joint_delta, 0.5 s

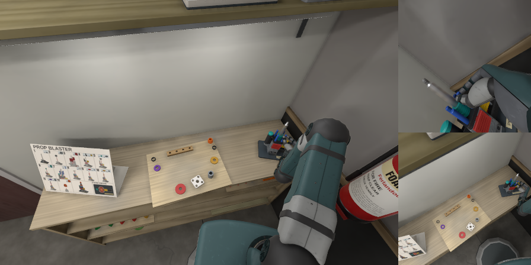R joints 19 70 108 -82 91, 654 -169 183, 95 31 -7, 30 -95 -7, 0, tips 16 36 124, 16 56 126, 6 44 69. Torso joints 781. Base. Head 11 51. Camera 15 187 927, 61 12 -78, 19 -98 0

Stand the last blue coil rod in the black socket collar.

R500513488499500500t501507498i501493498m500500500 B500500500
